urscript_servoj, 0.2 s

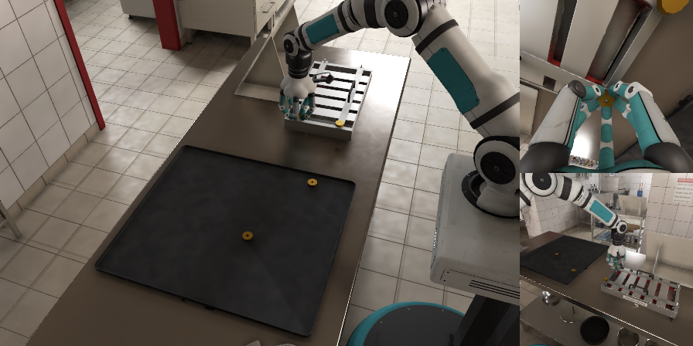R joints 33 50 77 0 53 -97, 603 -346 61, 0 0 -100, 43 90 0, 21, tips 0 -19 146, 17 -5 147, 11 15 146, -10 15 146, -17 -6 146. Torso joints 742. Base. Camera 273 784 933, 28 -67 -69, -94 -35 -4
servoj([0.5673, 0.8699, 1.3479, -0.0031, 0.9192, -1.6897])
rq_move(221)
set_thumb([0.000, -0.019, 0.146])
set_index([0.017, -0.005, 0.147])
set_middle([0.011, 0.015, 0.146])
set_ring([-0.010, 0.015, 0.146])
set_little([-0.017, -0.006, 0.146])
set_torso([0.742])
set_base([0.000, 0.000, 0.0000])

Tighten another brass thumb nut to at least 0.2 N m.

servoj([0.5698, 0.8669, 1.3516, 0.0064, 0.9181, -1.2268])
rq_move(245)
set_thumb([0.000, -0.007, 0.140])
set_index([0.002, -0.001, 0.138])
set_middle([0.003, 0.004, 0.138])
set_ring([-0.002, 0.002, 0.139])
set_little([-0.003, -0.001, 0.138])
set_base([0.000, 0.000, 0.0003])
